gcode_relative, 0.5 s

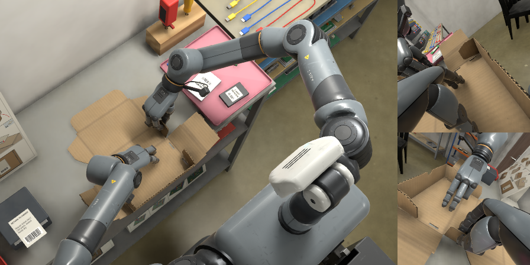R 505 -95 46, -14 1 -99, 3 100 0, 0, tips 17 40 123, 24 54 124, 6 54 125, -13 40 60. L 441 43 16, 1 -3 -100, -8 100 -3, 96, tips 17 13 121, 29 -106 123, 6 -108 124, -13 -40 67. Camera 49 386 1544, 22 -33 -92, -66 -74 11

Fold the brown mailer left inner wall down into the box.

T1 G91 G1 X3.9 Y-3.6 Z0.0 A0.0 B0.0 C0.0 S0.5
T1 M100 (ring) 0.0 0.4 -0.9
T2 G91 G1 X3.7 Y-4.3 Z15.9
T2 M100 (thumb) -1.5 6.4 -2.4
